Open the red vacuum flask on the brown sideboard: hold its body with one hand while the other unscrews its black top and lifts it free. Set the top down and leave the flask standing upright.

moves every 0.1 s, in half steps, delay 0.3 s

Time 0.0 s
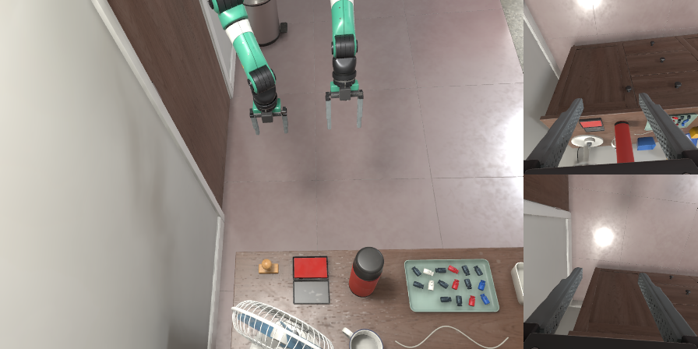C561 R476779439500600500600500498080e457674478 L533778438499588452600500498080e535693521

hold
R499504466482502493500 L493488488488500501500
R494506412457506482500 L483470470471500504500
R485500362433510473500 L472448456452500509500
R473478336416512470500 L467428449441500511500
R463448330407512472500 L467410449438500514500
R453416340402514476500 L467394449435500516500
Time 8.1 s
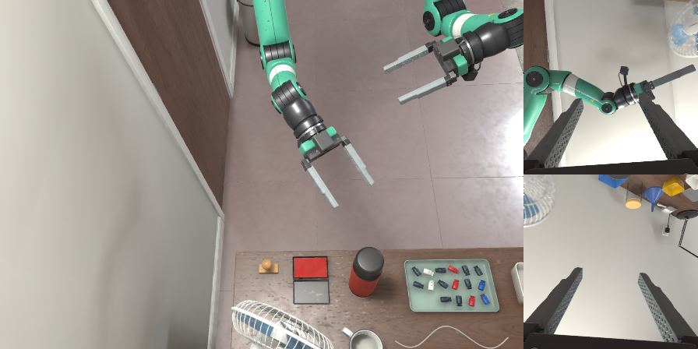C561 R527701343549531419586500552080e488705449 L552688403408534480521500402080e595698464

R500552500e500552500 L500550500e500552500
R500554500e500552500 L500552500e500552500
R500552500e500552500 L500552500e500552500
R500550500e500552500 L500552500e500552500
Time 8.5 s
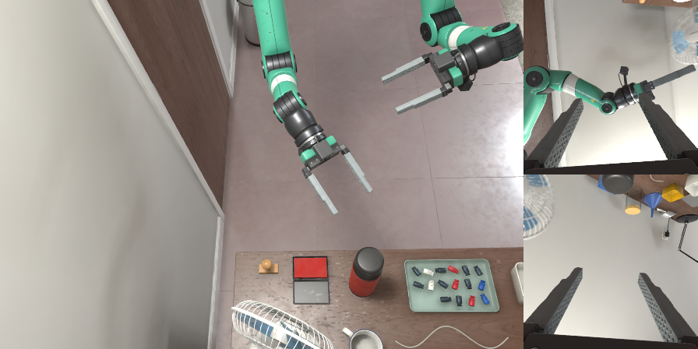C561 R527710343549531419586500552080e488714449 L552697403408534480521500402080e595707464

R500552500e500552500 L500554500e500552500
R500552500e500552500 L500552500e500552500
R500552500e500552500 L500552500e500552500
R500550500e500552500 L500550500e500552500
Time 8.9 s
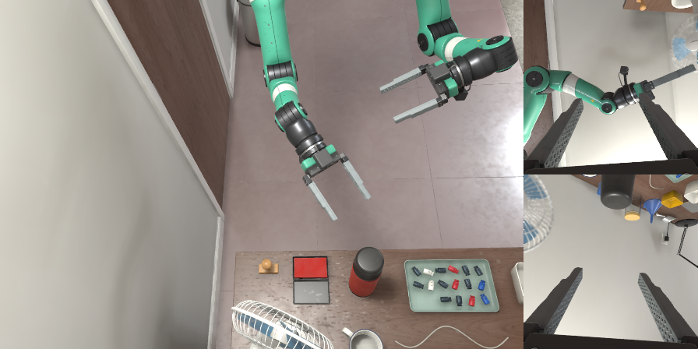C561 R527719343549531419586500552080e488723449 L552706403408534480522500402080e595716464

R500550500e500552500 L500550500e502552499
R500552500e500552500 L500552500e500552500
R500552500e500552500 L500552500e500552500
R500552500e500552500 L500552500e500552500
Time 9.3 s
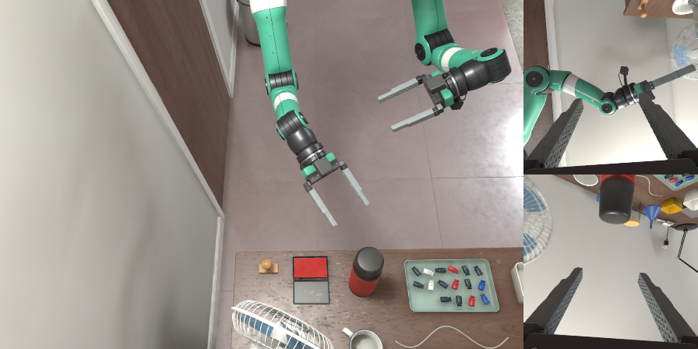C561 R527728343549531419586500552080e488732449 L552716403408534480522500402080e595725464

R500554500e500552500 L500554500e500552500
R500552500e500552500 L500552500e500552500
R500550500e500552500 L500550500e500550500
R500550500e500552500 L500550500e500550500
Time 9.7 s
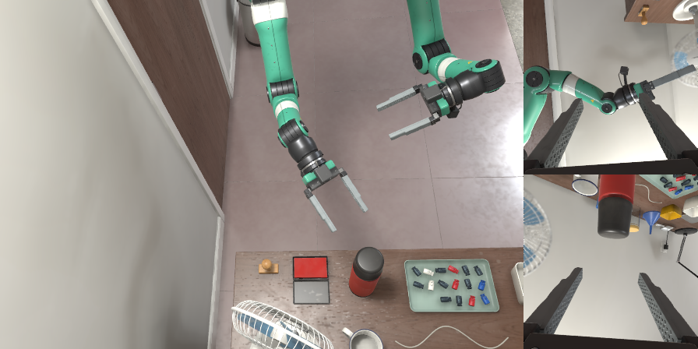C561 R527737343549531419586500552080e488741449 L552724403408534480522500402080e595734464

R500548500e500550500 L500548500e502550499
R500552500e500552500 L500550500e500550500
R500552500e500552500 L500552500e500552500
R500552500e500552500 L500552500e500552500
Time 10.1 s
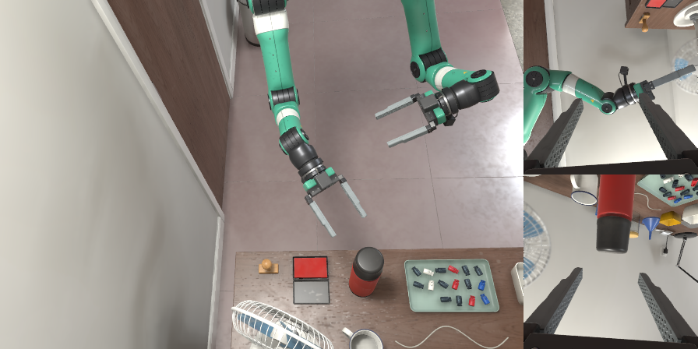C561 R527746343549531419586500552080e488750449 L552733403408534480522500402080e595743464

R500552500e500552500 L500554500e500552500
R500550500e500552500 L500550500e500552500
R500554500e500552500 L500554500e500552500
R500552500e500552500 L500552500e500552500
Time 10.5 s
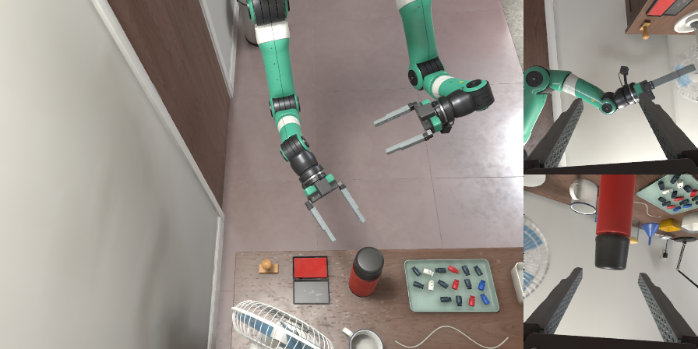C561 R527755343549531419586500552080e488759449 L552742403408534480522500402080e595752464

R500552500e500552500 L500552500e500552500
R500550500e500552500 L500550500e500552500
R500550500e500552500 L500550500e500552500
R500548500e500552500 L500548500e500550497
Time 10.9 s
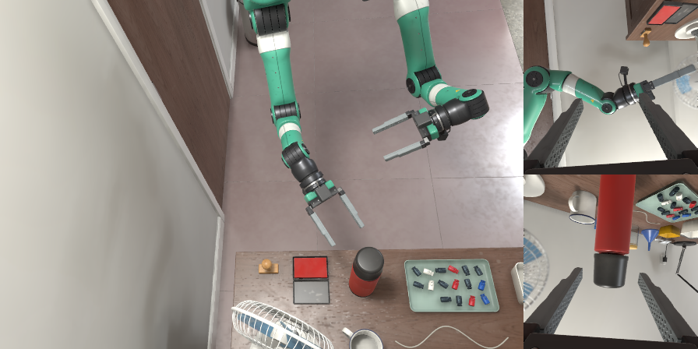C561 R527764343549531419586500552080e488768449 L552751403408534480521500402080e595761464

R500544500e500550497 L500544500e502548496
R500536500e502546496 L500536500e501544494
R500526500e500534497 L500526500e502532496
R500518500e500522497 L500518500e500520497
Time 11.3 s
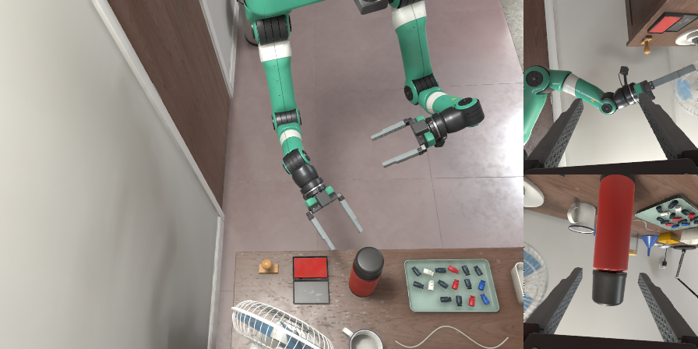C561 R527773343549531419586500552080e488777449 L552760403408534480522500402080e595770464

hold
hold
hold
R500502500
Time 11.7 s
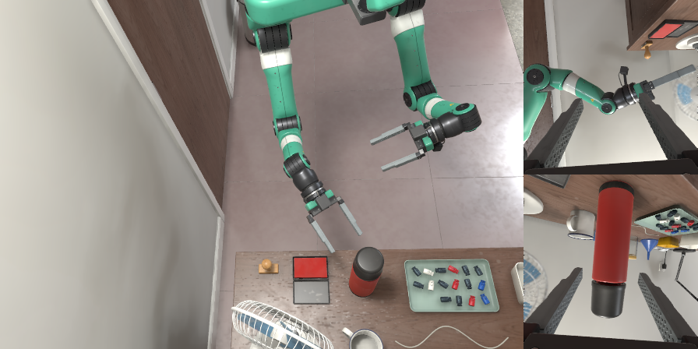C561 R527778343549531419586500552080e488784448 L552765403408534480522500402080e595776463

R500510500e500508500 L500510500e500508500
R500524500e500524500 L500524500e500522500
R500542500e500540500 L500542500e500540500
R500558500e500552503 L500556500e500552503
R500566500e499556506 L500566500e498558504
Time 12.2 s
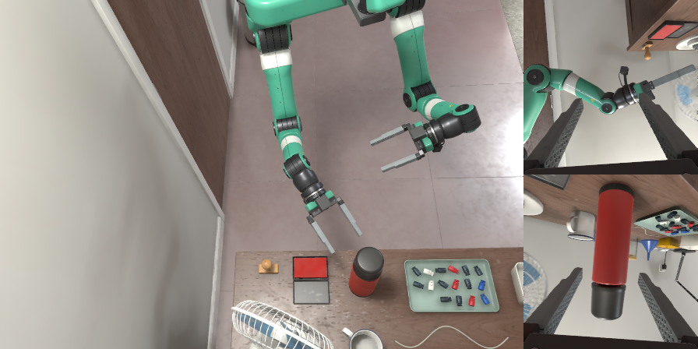C561 R527779343549531419586500552080e488784448 L552766403408534480521500402080e595777463

R500562500e500556503 L500562500e500556503
R501554502e500554500 L500556500e500554500
R500542500e500552497 L500542500e502550496
Re502536496 Le501534494
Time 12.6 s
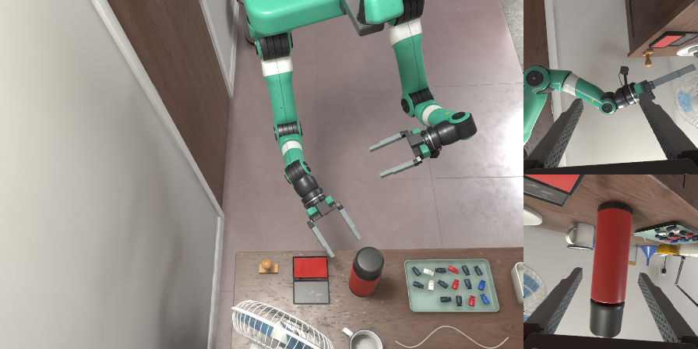C561 R527789343549531419586500552080e488792448 L552776403408534480521500402080e595785464

R500510500
hold
L500502500
hold
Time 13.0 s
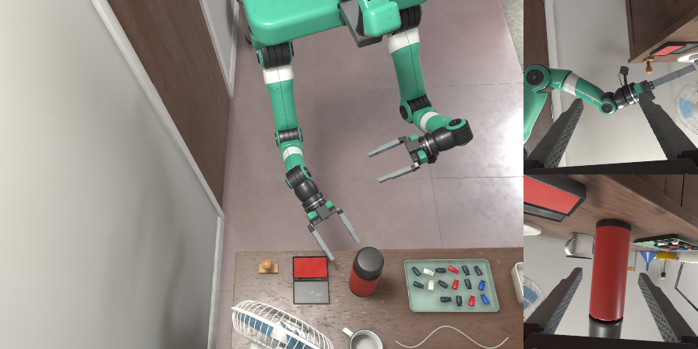C561 R527796343549531419586500552080e488801448 L552783403408534480522500402080e595794463

hold
R519496468
R537492440
R552490416
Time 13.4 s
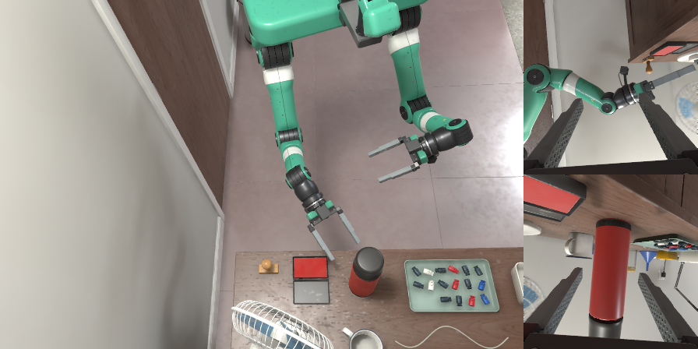C561 R527796343549531419586500552080e488801448 L552783403408534480522500402080e595794463

R553492413
R547498425
R538500437
R529500451
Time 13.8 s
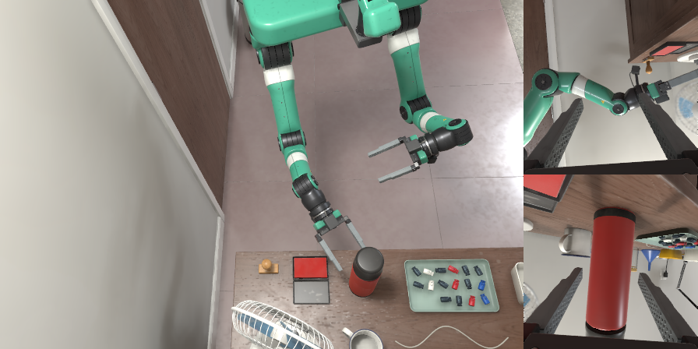C561 R533794333549531419586500552080e490797441 L552783403408534480522500402080e595794463

R521500462
R516500471
R513500478
hold
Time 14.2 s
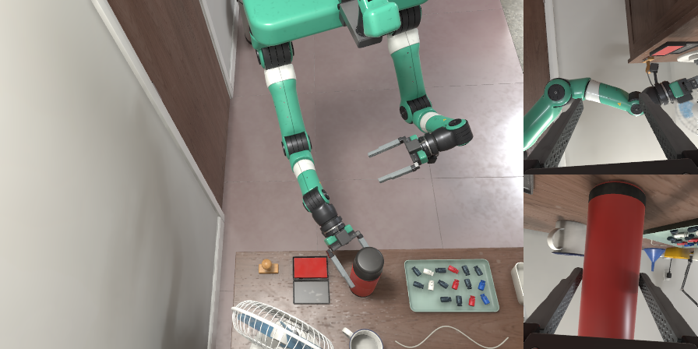C561 R539794322549531419586500552080e495788431 L552783403408534480522500402080e595794463

hold
hold
R500502500500500500460
R500502500500500500460
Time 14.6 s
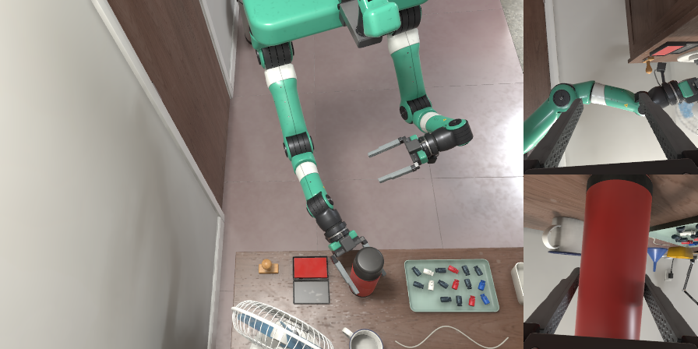C561 R541794319549531419586500552080e496784428 L552783403408534480522500402080e595794463

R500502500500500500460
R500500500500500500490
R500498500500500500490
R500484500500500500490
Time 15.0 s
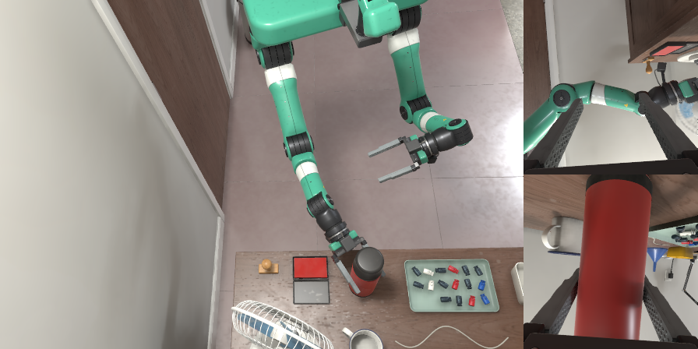C561 R541794319549531419586500552074e496784428 L552783403408534480522500402080e595794463

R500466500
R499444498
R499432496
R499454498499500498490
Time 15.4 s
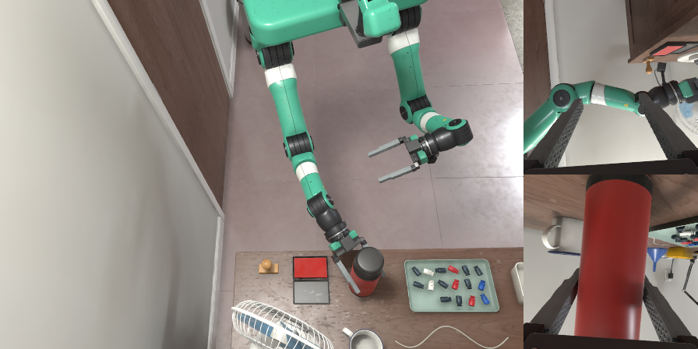C561 R541794319549532419586500552074e496784428 L552783403408534480522500402080e595794463

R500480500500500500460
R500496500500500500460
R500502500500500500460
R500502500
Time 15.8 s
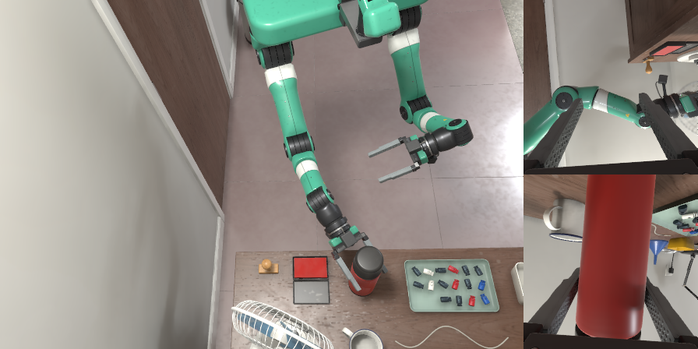C561 R541784319549531419586500552076e497782426 L552783403408534480522500402080e595794463

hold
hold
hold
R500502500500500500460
